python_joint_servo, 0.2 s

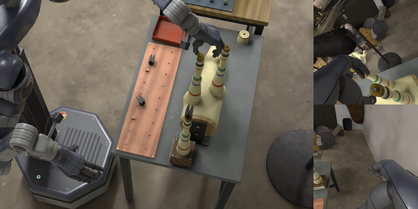R joints 100 43 -48 132 67 -100 41, 351 -337 442, 25 43 -87, 87 -50 0, 96, tips 15 -12 123, 21 106 124, 4 106 125, -13 107 122, -28 104 102. L joints 22 89 -67 72 48 -92 53, 640 134 482, 0 3 -100, -98 -22 -1, 46, tips 14 -15 124, 24 -76 125, 7 -75 125, -10 -41 64, -22 -39 59. Torso joints 679. Base. Camera 685 -826 1847, -11 46 -88, 97 25 1
right.servo_j([1.741, 0.743, -0.837, 2.311, 1.177, -1.747, 0.723])
right.gripper.move(0.096)
right.move_thumb(0.015, -0.012, 0.123)
right.move_index(0.021, 0.106, 0.124)
right.move_middle(0.004, 0.106, 0.125)
right.move_ring(-0.013, 0.107, 0.122)
right.move_little(-0.028, 0.104, 0.102)
left.servo_j([0.383, 1.549, -1.169, 1.253, 0.845, -1.597, 0.928])
left.gripper.move(0.046)
left.move_thumb(0.014, -0.015, 0.124)
left.move_index(0.024, -0.076, 0.125)
left.move_middle(0.007, -0.075, 0.125)
left.move_ring(-0.010, -0.041, 0.064)
left.move_little(-0.022, -0.039, 0.059)
torso.move(0.679)
base.move(0.000, 0.000, 0.000)

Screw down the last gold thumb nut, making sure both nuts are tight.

right.servo_j([1.739, 0.743, -0.838, 2.308, 1.174, -1.745, 0.722])
left.servo_j([0.355, 1.556, -1.166, 1.167, 0.838, -1.558, 0.885])
left.gripper.move(0.043)
left.move_thumb(0.015, -0.018, 0.124)
left.move_ring(-0.010, -0.041, 0.065)
left.move_little(-0.021, -0.039, 0.059)
